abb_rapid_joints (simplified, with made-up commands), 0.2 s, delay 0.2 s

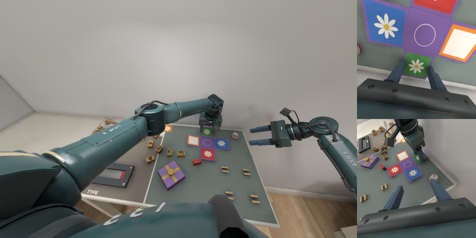R joints 43 37 -30 76 -85 80 -65, 552 -187 923, 13 78 -62, 99 -16 0, 70. L joints 75 -3 -85 38 -110 76 -128, 612 13 839, 14 2 -99, -16 99 -1, 58. Torso joints 397. Base. Camera 110 26 1334, 72 23 -65, 30 -95 0
T_ROB_R: MoveAbsJ [43.2,37.2,-30.3,76.2,-85.1,79.8,-65.1], v10, fine, tool0;
T_ROB_R: g_MoveTo 70.0;
T_ROB_L: MoveAbsJ [75.0,-3.3,-85.3,37.6,-109.7,76.2,-128.2], v10, fine, tool0;
T_ROB_L: g_MoveTo 57.6;
Set_torso [396.9];
Set_base [0.0,0.0,0.0];

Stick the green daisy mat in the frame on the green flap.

T_ROB_L: MoveAbsJ [75.4,-3.7,-84.7,36.6,-108.8,77.1,-129.1], v20, fine, tool0;
T_ROB_L: g_MoveTo 53.6;
